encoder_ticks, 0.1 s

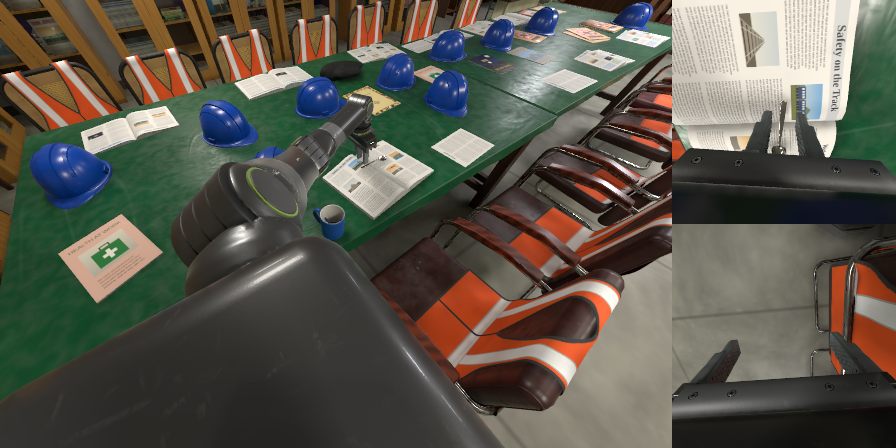R joints 22 33 94 35 -115 8, 505 -391 101, 0 0 -100, 0 100 0, 110. L joints 38 47 43 42 -84 -24, 586 601 92, 16 0 -99, 0 100 0, 28. Torso joints 725. Camera 97 61 666, 33 48 -81, 83 -56 0
2304,2426,3113,2447,744,2139,110,2481,2587,2540,2530,1095,1779,28,725

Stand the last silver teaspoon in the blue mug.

2304,2425,3113,2447,744,2139,110,2483,2573,2504,2523,1127,1763,28,725
